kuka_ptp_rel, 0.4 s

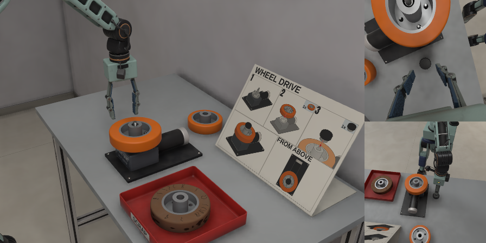R joints -4 45 15 89 -15 48 -66, 569 133 110, 0 0 -100, -100 -1 0, 68. Torso joints 416. Base. Camera 236 -1091 779, 36 79 -49, 91 -41 0

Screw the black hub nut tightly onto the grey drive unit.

PTP_REL {A1 -0.57, A2 3.43, A3 -0.62, A4 0.08, A5 -1.56, A6 -3.47, A7 -0.80}
